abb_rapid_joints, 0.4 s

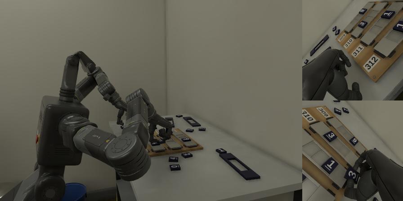R joints 105 79 -63 140 80 -90 59, 403 -279 48, -1 0 -100, 100 0 -1, 14, tips 17 26 107, 17 66 108, 7 43 65, -9 41 57, -21 41 52. L joints 137 32 -96 136 81 -69 82, 377 17 49, -1 -1 -100, -88 47 0, 27, tips 17 -18 107, 16 -76 108, 6 -43 74, -10 -40 65, -21 -39 59. Torso joints 134. Base. Camera -47 -1084 404, 45 87 -19, 89 -46 -3
T_ROB_R: MoveAbsJ [104.6,79.3,-62.8,139.8,79.7,-89.7,59.2], vmax, fine, tool0;
T_ROB_R: g_MoveTo 14.1;
T_ROB_R: Set_thumb [17.5,25.7,107.0];
T_ROB_R: Set_index [17.3,66.2,107.9];
T_ROB_R: Set_middle [6.5,43.4,64.5];
T_ROB_R: Set_ring [-9.5,40.8,57.1];
T_ROB_R: Set_little [-21.3,40.7,52.2];
T_ROB_L: MoveAbsJ [136.9,32.2,-96.1,135.5,81.0,-69.2,81.5], vmax, fine, tool0;
T_ROB_L: g_MoveTo 26.9;
T_ROB_L: Set_thumb [16.7,-17.7,106.8];
T_ROB_L: Set_index [16.4,-75.8,108.1];
T_ROB_L: Set_middle [6.2,-43.4,73.8];
T_ROB_L: Set_ring [-9.8,-40.0,65.3];
T_ROB_L: Set_little [-21.4,-39.3,59.3];
Set_torso [134.2];
Set_base [0.0,0.0,0.0];

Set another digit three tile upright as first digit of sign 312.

T_ROB_R: MoveAbsJ [117.1,49.0,-83.1,123.6,72.3,-116.0,110.9], vmax, fine, tool0;
T_ROB_R: g_MoveTo 0.0;
T_ROB_R: Set_thumb [18.0,36.4,102.7];
T_ROB_R: Set_index [19.6,55.2,103.2];
T_ROB_R: Set_middle [6.5,44.4,62.7];
T_ROB_R: Set_ring [-10.3,42.6,55.9];
T_ROB_R: Set_little [-21.2,41.2,51.7];
T_ROB_L: MoveAbsJ [144.3,38.8,-103.7,138.7,85.9,-89.9,113.3], vmax, fine, tool0;
T_ROB_L: g_MoveTo 27.0;
T_ROB_L: Set_thumb [16.6,-18.1,106.9];
T_ROB_L: Set_index [16.5,-75.9,108.0];
T_ROB_L: Set_middle [6.2,-43.4,73.9];
T_ROB_L: Set_ring [-9.9,-40.3,65.4];
T_ROB_L: Set_little [-21.0,-39.3,59.5];
Set_base [0.0,0.1,0.0];
